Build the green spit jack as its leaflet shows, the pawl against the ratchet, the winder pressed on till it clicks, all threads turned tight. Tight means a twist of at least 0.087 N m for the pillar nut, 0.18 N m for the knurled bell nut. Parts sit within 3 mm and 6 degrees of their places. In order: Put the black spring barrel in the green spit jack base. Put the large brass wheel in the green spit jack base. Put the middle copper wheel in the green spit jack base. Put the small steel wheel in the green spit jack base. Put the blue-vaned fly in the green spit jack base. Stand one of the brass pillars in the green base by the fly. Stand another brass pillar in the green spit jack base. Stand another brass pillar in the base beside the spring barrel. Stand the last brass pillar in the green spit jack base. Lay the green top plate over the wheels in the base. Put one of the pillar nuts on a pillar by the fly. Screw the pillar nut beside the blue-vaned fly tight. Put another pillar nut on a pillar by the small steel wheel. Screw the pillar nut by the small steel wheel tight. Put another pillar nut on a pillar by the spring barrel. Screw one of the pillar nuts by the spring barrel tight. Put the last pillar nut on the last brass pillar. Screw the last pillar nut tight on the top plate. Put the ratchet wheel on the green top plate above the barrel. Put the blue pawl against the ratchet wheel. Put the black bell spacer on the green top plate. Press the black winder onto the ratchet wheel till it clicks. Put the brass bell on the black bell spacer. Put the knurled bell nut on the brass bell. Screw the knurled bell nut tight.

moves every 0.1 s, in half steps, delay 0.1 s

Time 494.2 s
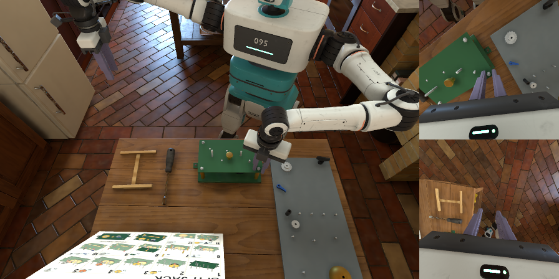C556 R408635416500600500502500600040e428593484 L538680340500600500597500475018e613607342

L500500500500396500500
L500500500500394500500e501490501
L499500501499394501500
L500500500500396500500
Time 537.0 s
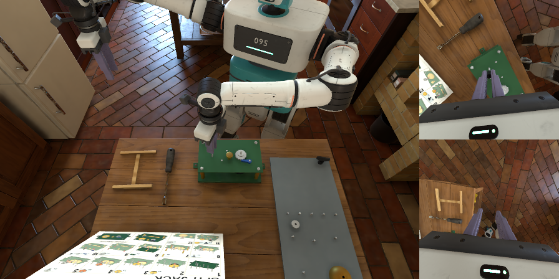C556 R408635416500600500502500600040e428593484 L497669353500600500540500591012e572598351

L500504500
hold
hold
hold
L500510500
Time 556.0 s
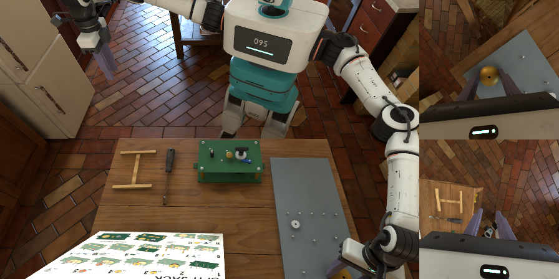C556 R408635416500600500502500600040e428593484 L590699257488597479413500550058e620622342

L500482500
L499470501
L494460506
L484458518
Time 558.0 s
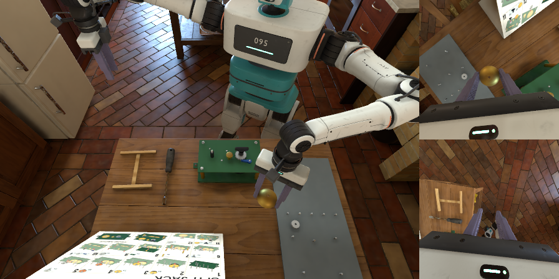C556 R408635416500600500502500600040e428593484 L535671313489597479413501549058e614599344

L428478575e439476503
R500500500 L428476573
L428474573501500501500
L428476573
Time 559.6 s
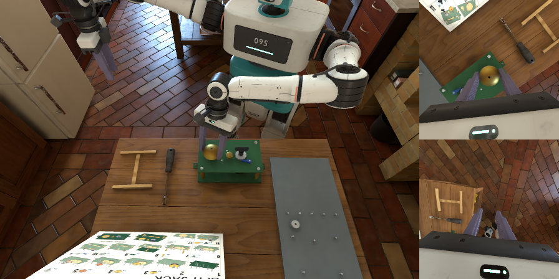C556 R408635416500600500502500600040e428593484 L496673352488597479413500549058e577595350

L500500500
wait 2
L501502501
L501504501
L503506500
L500508500
L500510500
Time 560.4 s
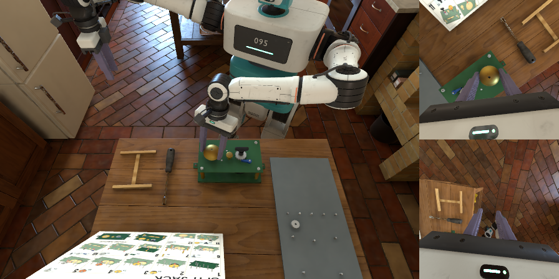C556 R408635416500600500502500600040e428593484 L496674352488597479413500549058e577596350

L500510500
L500508500
hold
hold
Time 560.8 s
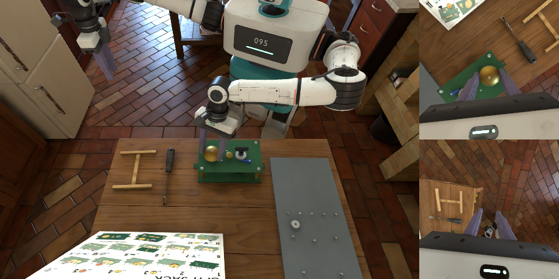C556 R408635416500600500502500600040e428593484 L496676352488597479413500549058e576597350

hold
L500502500
L500506500
L500508500
L500508500500500500511
hold
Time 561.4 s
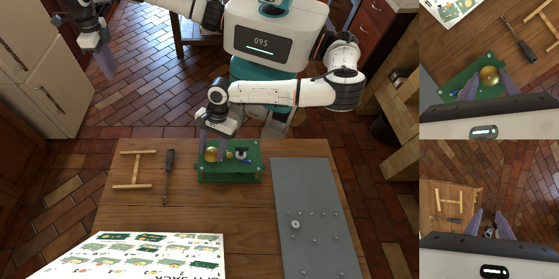C556 R408635416500600500502500600040e428593484 L496677352488597479413500549058e576598349

hold
hold
L500498500
L500488500
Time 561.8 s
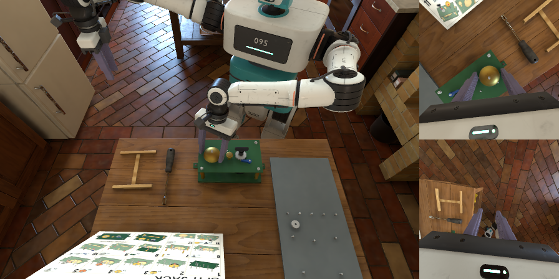C556 R408635416500600500502500600040e428593484 L496678352488597479413500550069e576598349

L500474500
L501452499
L506432494
L521422482501502499500
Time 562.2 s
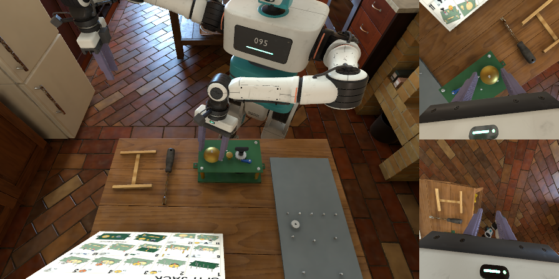C556 R408636416500600500502500600040e428593484 L496672352488597479413500549069e577595350

L541430468504502496466
L562460451507504496500
L573492440507504496500
L579514435507504496500
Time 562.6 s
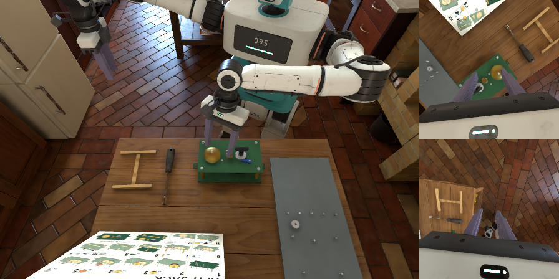C556 R408636416500600500502500600040e428593484 L507658343489598483414500552065e591591347

L580522436507504496500
L580524436506504494500
L582524435506504494500
L582526435506504494500e561516497
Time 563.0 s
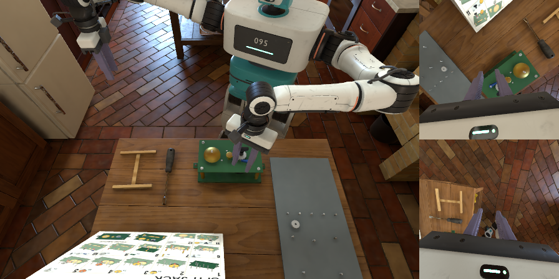C556 R408635416500600500502500600040e428593484 L525662329492599488416499554035e607597344

L582524435506504494500
L579522435506504494500
L580524436506504494500
L580524436506504494500
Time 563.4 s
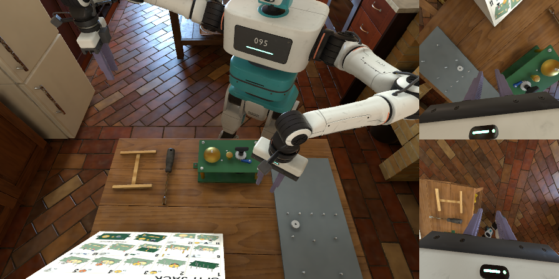C556 R408635416500600500502500600040e428593484 L543668315495600494418500557035e618601344

L577526436506504494500
L572534442506504494500
L563546450504504496500
L547562462503504497500
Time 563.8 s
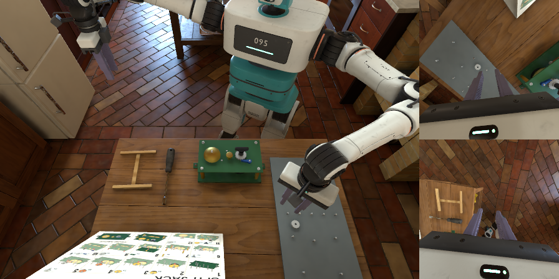C556 R408635416500600500502500600040e428593484 L560674301498600499420499560035e624606344

L533572474
L516564485500500497500
L504548496e496512499
L500528500
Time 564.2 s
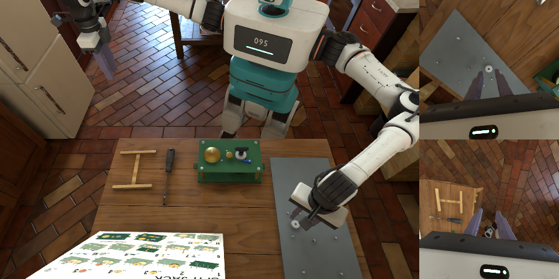C556 R408635416500600500502500600040e428593484 L566689296500600501421500561035e623612343

L500514500
hold
hold
L500500500
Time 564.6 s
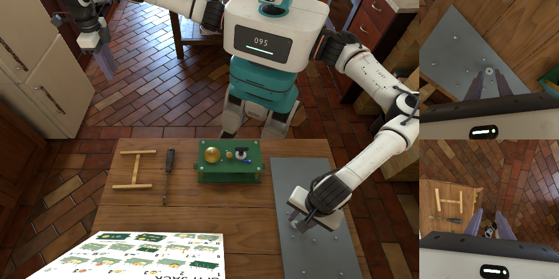C556 R408636416500600500502500600040e428593484 L566692296500600500421500561035e623612343

hold
hold
L500508500
L500516500
L499526499
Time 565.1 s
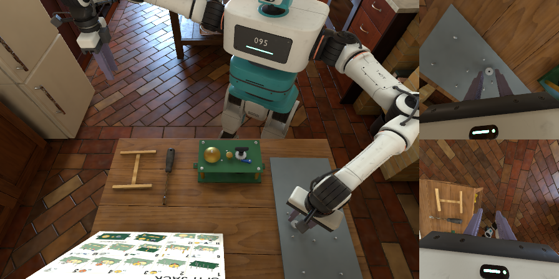C556 R408635416500600500502500600040e428593484 L566693297500600500421500561035e623613343

L499530499
L500528500
L500518500
L499508501
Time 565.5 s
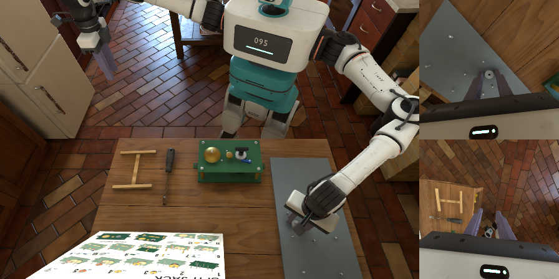C556 R408635416500600500502500600040e428593484 L566699296500600500421500561035e622615343

hold
hold
L500500500500500500465
hold
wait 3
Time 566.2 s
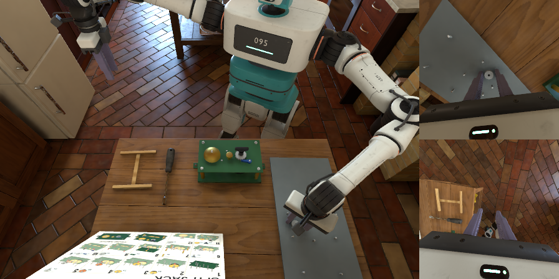C556 R408635416500600500502500600040e428593484 L565699296500600500421500561029e622615343

hold
hold
L500490500
L500476500
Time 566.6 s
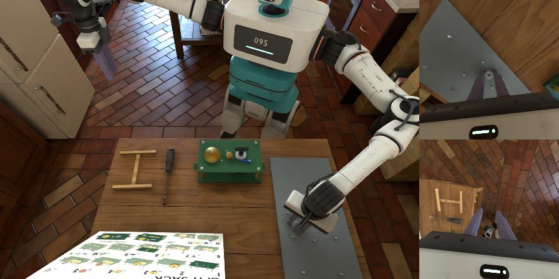C556 R408635416500600500502500600040e428593484 L565699296500600500421500561024e622615343

L497454503
L491434508
L476422521
L460424533
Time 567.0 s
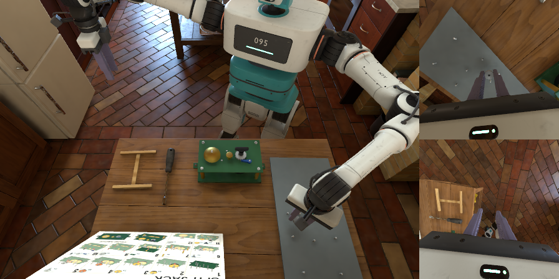C556 R408635416500600500502500600040e428593484 L563685299500600500421500561024e623610343

L444438546
L434454556e469470500
L428466561e463472499
L426474564
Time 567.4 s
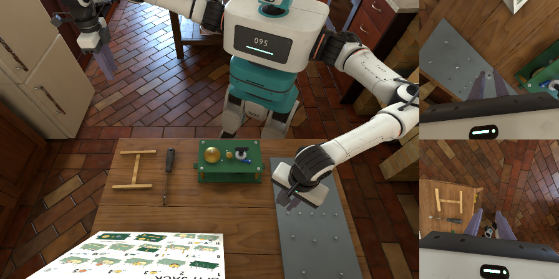C556 R408635416500600500502500600040e428593484 L549674310500600500421501561024e616603343

L423476564
L423476564
L423474564
L423474564
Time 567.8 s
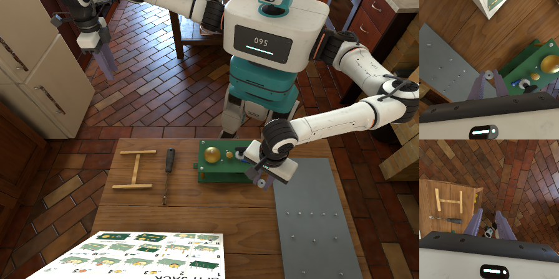C556 R408635416500600500502500600040e428593484 L532669324501600500421501561024e604600343

L424476565
L424476565
L423476564e432478519
L424476563
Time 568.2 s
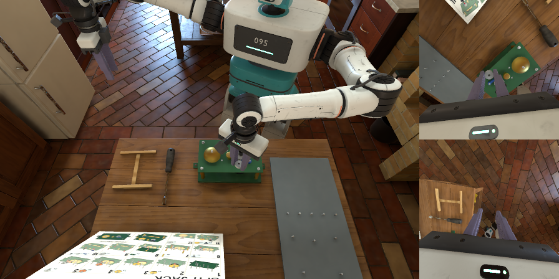C556 R408635416500600500502500600040e428593484 L515663339501600500421501561024e589596346

L428478558
L436484554
L447500546
L458520535
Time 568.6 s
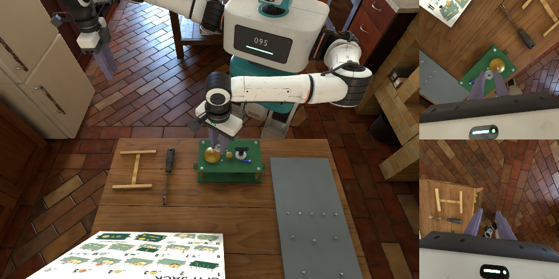C556 R408635416500600500502500600040e428593484 L500660351501600500421501561024e575594351

L477534519
L491538506
L497526500
L500512500
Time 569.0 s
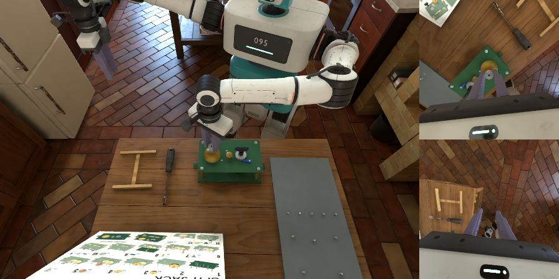C556 R408635416500600500502500600040e428593484 L497667353501600500421500561024e572597351

L500504500
hold
hold
L500500500
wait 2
L500502500
L500508500
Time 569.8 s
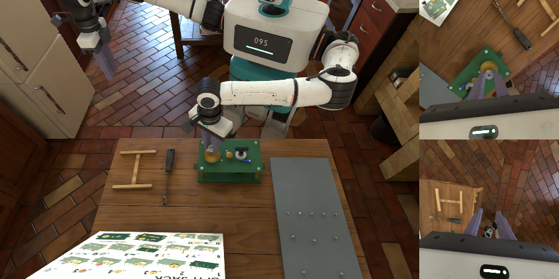C556 R408635416500600500502500600040e428593484 L497668353500600500421500561024e572598351

L501510501
L501510501
L500510500
L500510500
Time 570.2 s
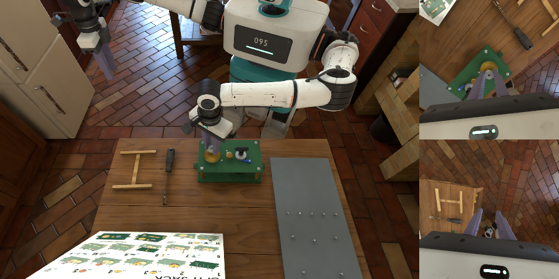C556 R408635416500600500502500600040e428593484 L497670354500600500421500561024e572599351

L500506500
L500502500
L500502500
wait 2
L500502500500544500500
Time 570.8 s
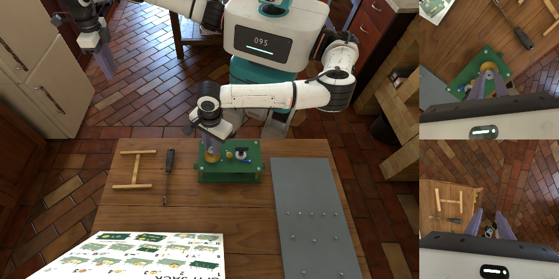C556 R408635416500600500502500600040e428593484 L497671354500600500421500561024e572599351

L500502500500590500500
L500502500501604501500
L500502500501606501500
L500502500500606500500
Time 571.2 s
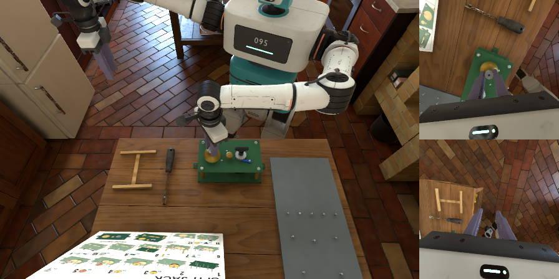C556 R408635416500600500502500600040e428593484 L497671354500600500472500596024e572602350

L500502500500606500500
L500502500501606501500
L500502500500606500500
L500502500500606500500
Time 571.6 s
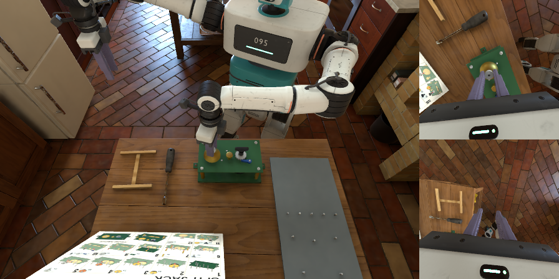C556 R408635416500600500502500600040e428593484 L497671354500600500550500587024e572604349

L500502500500606500500
L500502500500606500500e500502500
L500502500500606500500
L500502500500606500500
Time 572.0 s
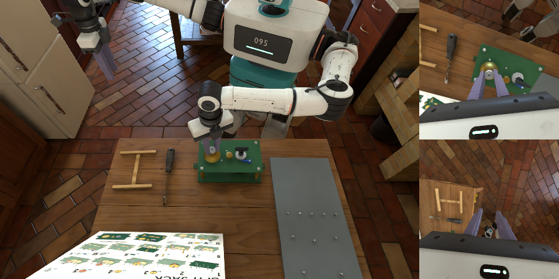C556 R408636416500600500502500600040e428593484 L497671354500600500597500524024e573605349

L500502500500606500500
L500502500500606500500
L500502500500606500500
L500502500500606500500
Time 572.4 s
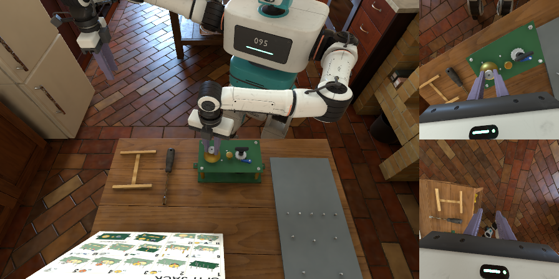C556 R408635416500600500502500600040e428593484 L497671354500600500584500446024e572607349

L500504500500598500510
L500504500500562500508
hold
hold
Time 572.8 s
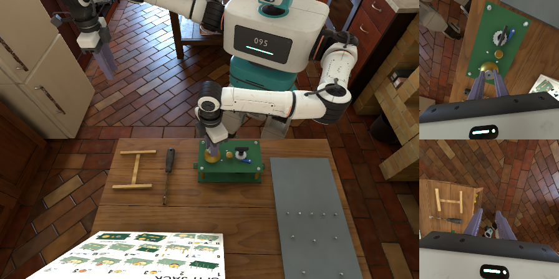C556 R408635416500600500502500600040e428593484 L497671354500600500541500409024e572608349

L500502500500500500500
hold
hold
hold
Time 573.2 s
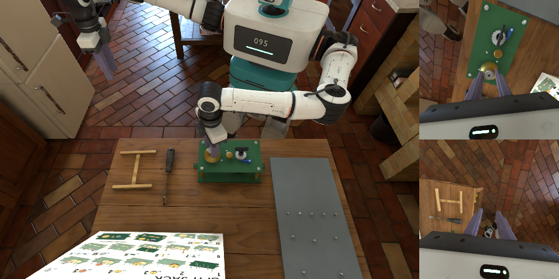C556 R408635416500600500502500600040e428593484 L497672354500600500541500409032e572608349

hold
L500500500500456500500
L500498500500410500500
L500498500500396500500
L500500500500396500500e501488501
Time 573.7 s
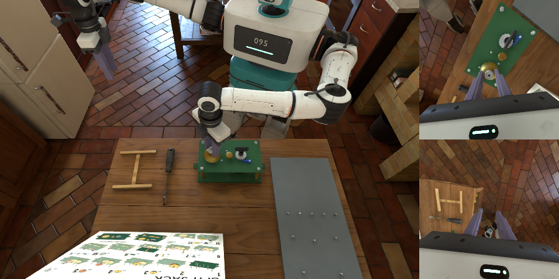C556 R408635416500600500502500600040e428593484 L497671354500600500576500435032e572608349

L500500500500394500500
L500500500500394500500
L500500500500396500500
L500500500500396500500
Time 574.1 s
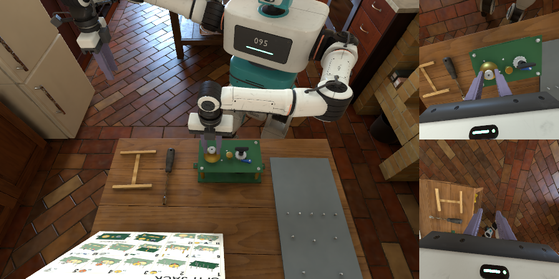C556 R408635416500600500502500600040e428593484 L497671354500600500600500509032e572605349

L500500500500394500500
L500500500500394500500
L500500500500396500500
L500500500501396501500
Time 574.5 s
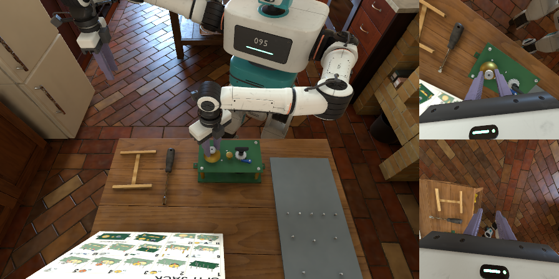C556 R408635416500600500502500600040e428593484 L497671353500600500562500578032e572604350

L500500500500394500500e503484503
L500500500500394500500
L499498501500396500500
L500500500500396500500
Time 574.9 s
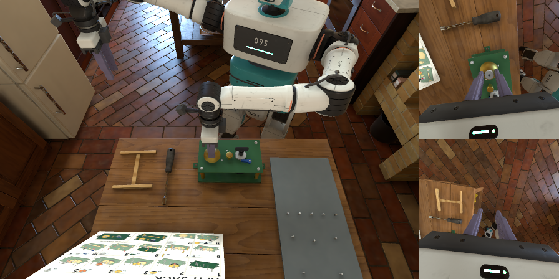C556 R408635416500600500502500600040e428593484 L497671354500600500486500599032e572601350

L500500500500396500500
L500500500500394500500
L500500500500394500500
L500500500500396500500
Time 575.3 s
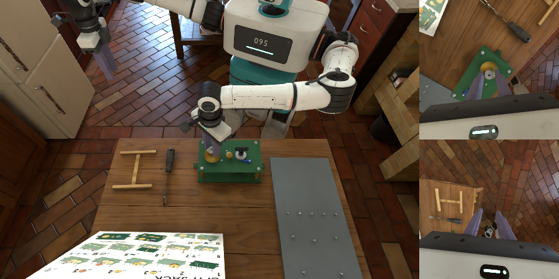C556 R408635416500600500502500600040e428593484 L497671353500600500419500559032e572599351

L500500500500396500500
L500500500500396500500
L500500500500394500500e498480507
L500500500500394500500
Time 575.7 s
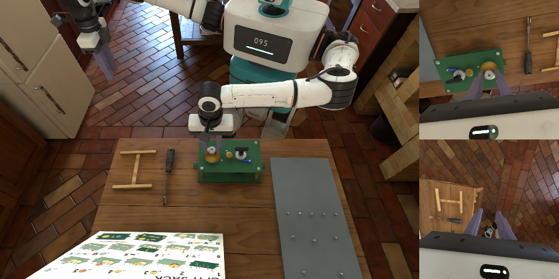C556 R408635416500600500502500600040e428593484 L497671354500600500401500483032e572596352

L500500500500396500500
L500500500501404499484
L500500500501440499500
hold
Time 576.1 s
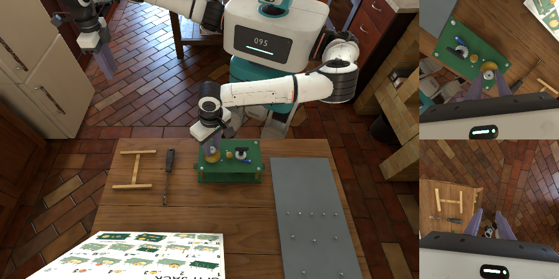C556 R408635416500600500502500600040e428593484 L497671353500600500438500421032e572593353

L500500500500498500500
L500500500500506500500
L500500500500544500500
L500500500500586500500
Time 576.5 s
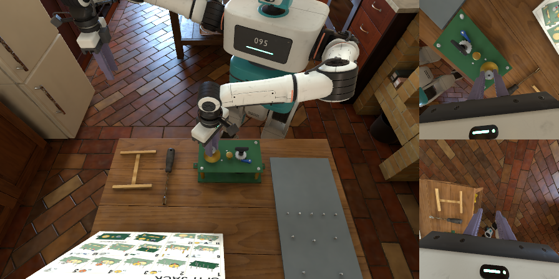C556 R408635416500600500502500600040e428593484 L497671354500600500436500423023e572594353

L500500500500602500500
L500500500500604500500
L500500500500606500500
L500500500500606500500
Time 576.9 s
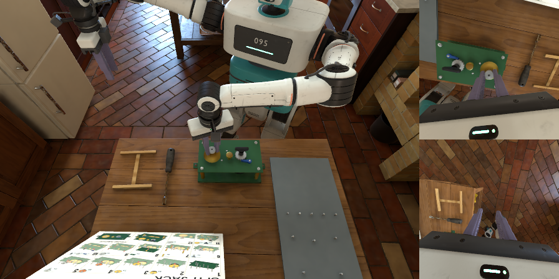C556 R408635416500600500502500600040e428593484 L497672354500600500401500489023e572597352

L500500500500606500500
L500500500500606500500
L500500500501606501500
L500500500501606501500
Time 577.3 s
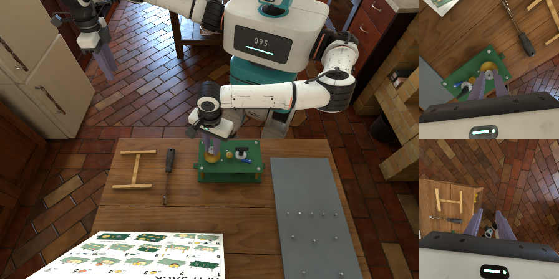C556 R408635416500600500502500600040e428593484 L497672354500600500424500565023e572601350

L500500500500606500500e501504499
L500500500500606500500
L500500500500606500500
L500500500500604500500
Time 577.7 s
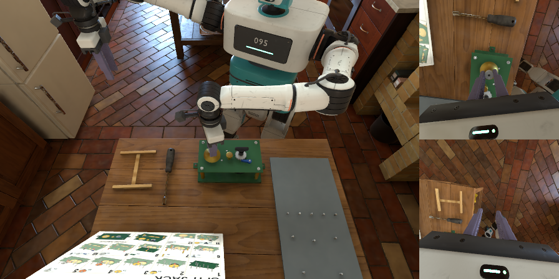C556 R408635416500600500502500600040e428593484 L497672354500600500495500600023e572602350

L500500500500604500500
L500500500500606500500
L500500500500606500500
L500500500500606500500
